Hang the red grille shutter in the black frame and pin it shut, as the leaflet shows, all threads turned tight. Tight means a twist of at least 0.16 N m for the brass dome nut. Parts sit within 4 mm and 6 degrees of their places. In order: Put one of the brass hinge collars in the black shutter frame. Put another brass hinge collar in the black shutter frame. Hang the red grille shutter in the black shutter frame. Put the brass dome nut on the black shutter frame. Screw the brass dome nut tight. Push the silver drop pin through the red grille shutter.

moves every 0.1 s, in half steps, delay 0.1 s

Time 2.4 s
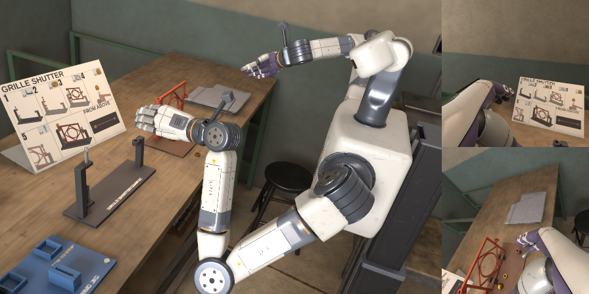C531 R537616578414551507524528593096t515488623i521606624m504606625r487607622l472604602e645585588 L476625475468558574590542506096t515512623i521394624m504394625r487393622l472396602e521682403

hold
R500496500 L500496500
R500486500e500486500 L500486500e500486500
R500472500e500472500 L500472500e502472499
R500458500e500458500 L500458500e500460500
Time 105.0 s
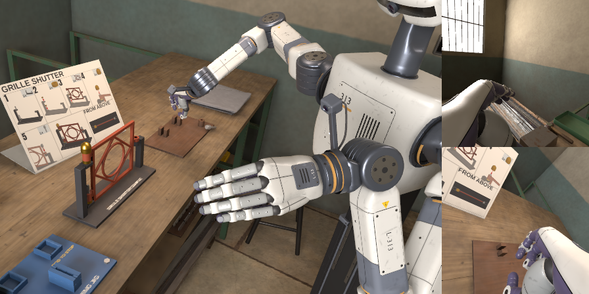C531 R486663567496599516443484581012t517528606i517566607m506543574r490540566l478539560e559578581 L511589362422558524554542573096t515512623i521394624m504394625r487393622l472396602e595646349

R557538596504492500500
R558538593503492501500
R559540595503492501500
R556542594503494503500
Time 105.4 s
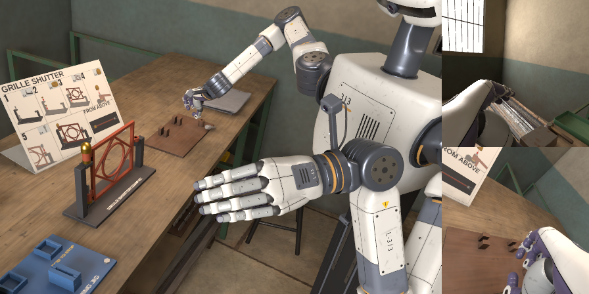C531 R496670584495598518439482577012t517528606i517566607m506543574r490540566l478539560e572572581 L511589362422558524554542573096t515512623i521394624m504394625r487393622l472396602e594646349

R556544594505494502500
R555544592505494502500e541508501
R558542593503494501500e543516500
R558544593503492501500
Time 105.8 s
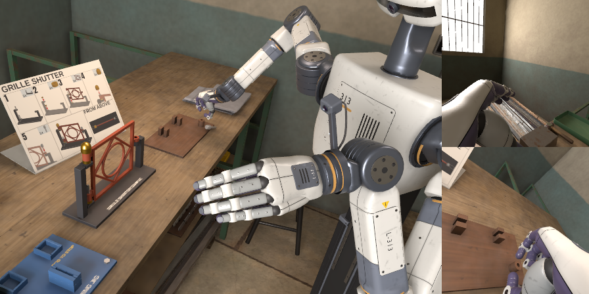C531 R508679603493598521436480574012t517528606i517566607m506543574r490540566l478539560e580573581 L511589362422558524554542573096t515512623i521394624m504394625r487393622l472396602e595646349

R555544592503492501500
R547548581503494503500
R536552565503496501500e534560500
R518548540e520556501
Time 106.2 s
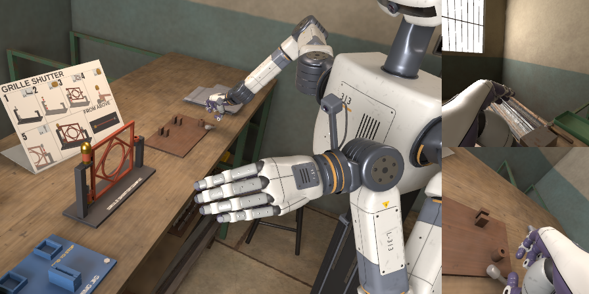C531 R518690621491597522432478570012t517528606i517566607m506543574r490540566l478539560e588582581 L511589362422558524554542573096t515512623i521394624m504394625r487393622l472396602e595646349

R505538519e504542499
R498522505
hold
hold
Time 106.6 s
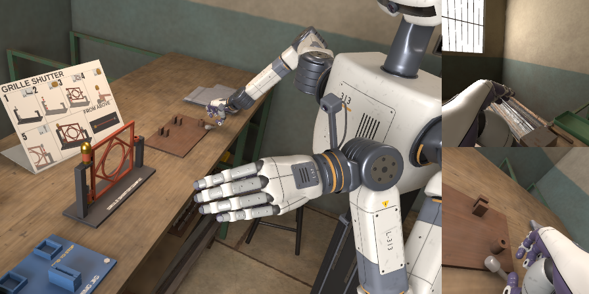C531 R518694622491597522432478570012t517528606i517566607m506543574r490540566l478539560e589588581 L511589362422558524554542573096t515512623i521394624m504394625r487393622l472396602e595646349

hold
hold
R499520503502502499500
R498538507
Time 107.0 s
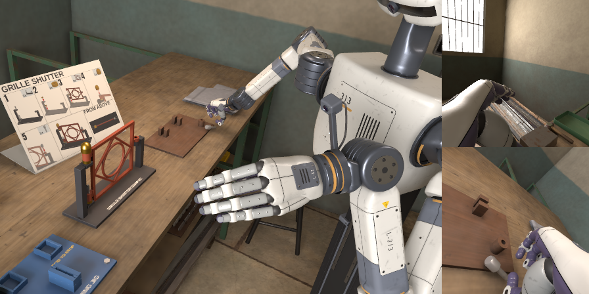C531 R518695622491597523433477570012t517528606i517566607m506543574r490540566l478539560e588589581 L511589362422558524554542573096t515512623i521394624m504394625r487393622l472396602e595646349

R497544508502502499500e516562492
R497536508e533570485
R500532506e534564482
R500526504e523556482
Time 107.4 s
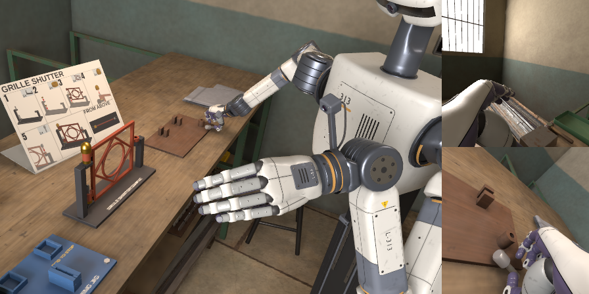C531 R518704624492597523433477571012t517528606i517566607m506543574r490540566l478539560e593602579 L511589362422558524554542573096t515512623i521394624m504394625r487393622l472396602e595646349

R499516503
R498506501
hold
Rt500505500i500495500
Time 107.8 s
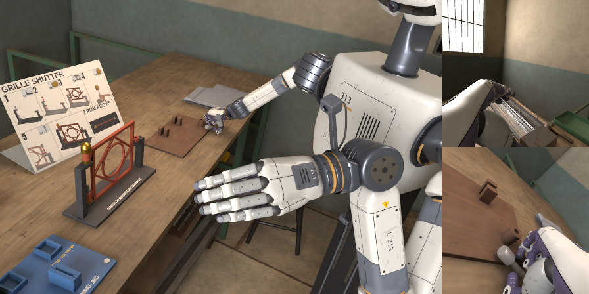C531 R518705624492597523433477571012t517528606i517566607m506543574r490540566l478539560e594606577 L511589362422558524554542573096t515512623i521394624m504394625r487393622l472396602e595646349

hold
hold
Ri500495500
hold
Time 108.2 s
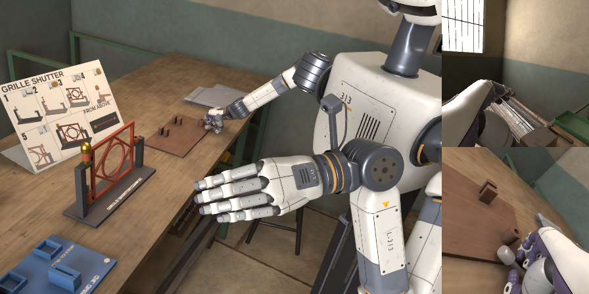C531 R518705624492597523433477571004t517533606i518561608m506543574r490540566l478539560e594606577 L511589362422558524554542573096t515512623i521394624m504394625r487393622l472396602e595646349

Rt500502500i500495500
Rt501503500i501495500
Ri501495500
Rt500503500i500495500
Rt500501499i500498499r500500499
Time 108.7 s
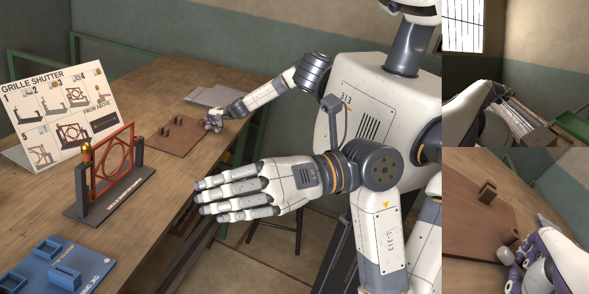C531 R517705624492597524433477571000t517535607i518556608m506543574r490540566l478539560e594606577 L511589362422558524554542573096t515512623i521394624m504394625r487393622l472396602e595646349

Rt500505496i501495496m500501498r500500497l501501498
Rt501509494i502491494m500500497
Rm500500497r500500497l501501497
Rt501511495i502489495m500500497r500500497
Rt501509496i502491496m500500497r500500497l500500498
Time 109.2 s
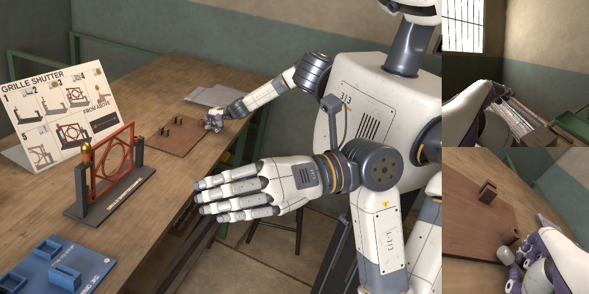C531 R518705624492597523433477571000t518535606i519556607m506543571r490540563l479540557e594606577 L511589362422558524554542573096t515512623i521394624m504394625r487393622l472396602e595646349

Rt501508496i502492496m500500497r500500497l500500498
Rt501509496i501491495m500500497r500500497l500500498
Rt501510495i500490494m500500497l500501498
R504498499m500500497r500501497l500501498
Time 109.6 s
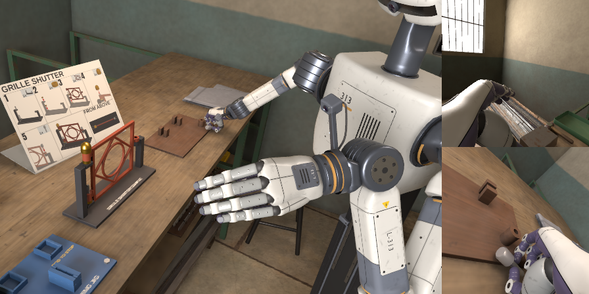C531 R518705624492597523433477571000t517535606i519555608m506543567r490540559l479540554e594606577 L511589362422558524554542573096t515512623i521394624m504394625r487393622l472396602e595646349

R510490498499502498500m500500497l500501498
R517486493500504494500t501509495i502491495m500501498l500501498
R523490487498506490500t501506497i501494497m500501498r499501499
R524496478498510484500t501504498i501496498m500501499l500501499
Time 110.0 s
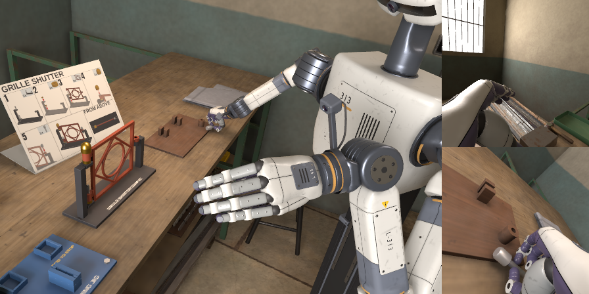C531 R520703623495597523434479572000t518535606i519555608m506544563r490541557l478541552e594602578 L511589362422558524554542573096t515512623i521394624m504394625r487393622l472396602e595646349

R523500472496512480500r500501499
R517504467497514475500t500506497i501495497r500502499
R515508466496514474500t500507497i501493496e447474512
R508508467496514474500t500508496i501492495e460490507
